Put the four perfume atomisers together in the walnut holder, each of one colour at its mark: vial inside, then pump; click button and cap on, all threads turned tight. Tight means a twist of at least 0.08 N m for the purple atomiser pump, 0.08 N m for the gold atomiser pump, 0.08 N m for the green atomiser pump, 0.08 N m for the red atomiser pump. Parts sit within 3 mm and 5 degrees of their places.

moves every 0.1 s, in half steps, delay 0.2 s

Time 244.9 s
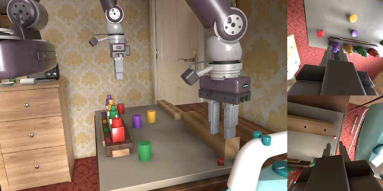C513 R542550359502600501556499417027e493441356 L475527450500600498524499403027e445407446

L496482609
L498480609
L498482607
L496484597
L495486585
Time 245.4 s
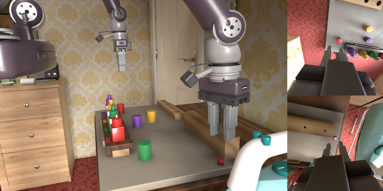C513 R542550359503600501556499417027e493442356 L475521481500600499524499403027e441406465

L496488566
L498490547
L499494527
hold
hold
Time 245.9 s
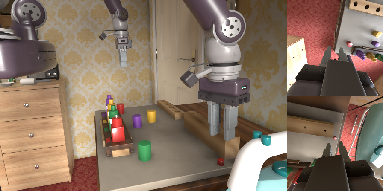C513 R542550359503600501556499417027e493442356 L475519497500600499524499403027e440407472

hold
hold
hold
L497498496
hold
hold
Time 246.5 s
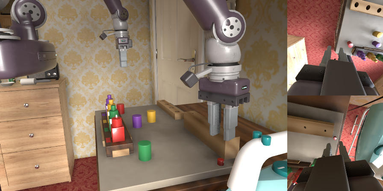C513 R542550359503600501556499417027e493442356 L475519497500600500524500403027e440407472

hold
R498524500
R498550500
R498562500 L500500500
R498560498
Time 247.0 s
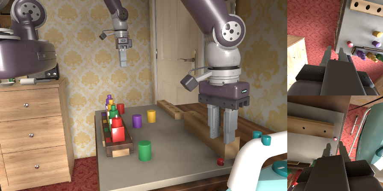C513 R542556360503600501556499417027e495446356 L475519497500600500524500403027e440407472

R496550499
R496536499
R498516500
R498504500
hold
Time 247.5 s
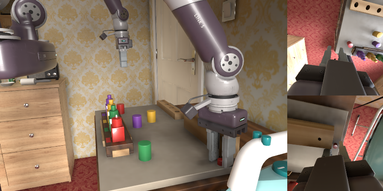C513 R542567359502600501556499417027e496455356 L475519497500600500524500403027e440407472

R498498498500500500473
hold
L498498498
hold
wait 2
R477478509500502500500
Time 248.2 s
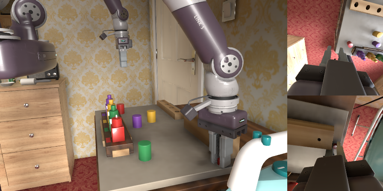C513 R542567359503600501556499417014e497456356 L475519497500600500524500403027e440407472

R453458518500506500500
R428450527500510500500
R413452533500514502500
R407452534500516502500
R405454534500516502500
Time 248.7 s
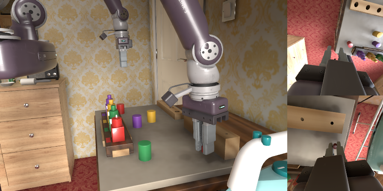C513 R531560364504600500552498414014e493445359 L475519497500600500524500403027e440407472

R405454534501514504500
R405454534501514504500
R405454534500514502500
R405454534500514502500
R405454534500516502500
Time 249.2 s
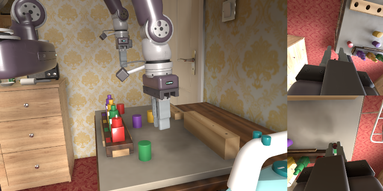C513 R504546374504600500538498408014e477424367 L475519497500600500524500403027e440407472

R407454534500516502500
R414460530503514504500
R428468525503510504500
R452492516500506502500
R475512507500504502500
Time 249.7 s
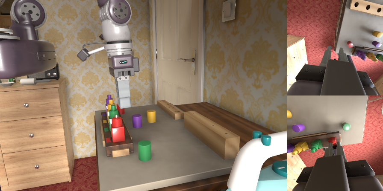C513 R483536382503600500527499404014e463413372 L475519497500600500524500403027e440407472

R488512502
R496504501
R498500498
hold
hold
